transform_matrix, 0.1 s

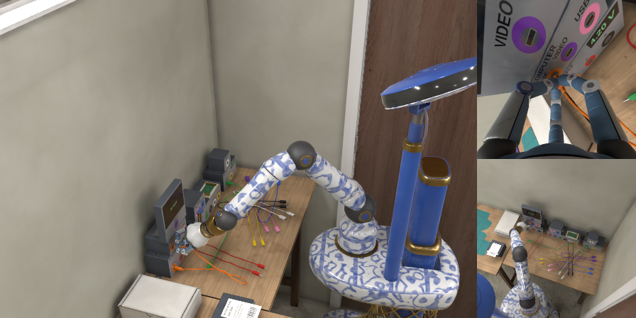R 689 200 975, 77 -9 -64, -63 9 -77, 2, tips 0 -4 144, 10 5 145, -10 5 146. Base. Camera 141 1453 2189, 20 -82 -54, -98 -21 -4
matrix: -0.122 -0.631 0.766 0.689 -0.992 0.088 -0.086 0.200 -0.014 -0.771 -0.637 0.975; gripper: 0.002; thumb: 0.000 -0.004 0.144; index: 0.010 0.005 0.145; middle: -0.010 0.005 0.146
base: 0.000 0.000 0.000

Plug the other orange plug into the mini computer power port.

matrix: -0.123 -0.629 0.768 0.689 -0.992 0.088 -0.087 0.199 -0.013 -0.773 -0.635 0.973; gripper: 0.007; thumb: 0.000 -0.002 0.143; index: -0.015 -0.001 0.129; middle: 0.015 -0.002 0.129
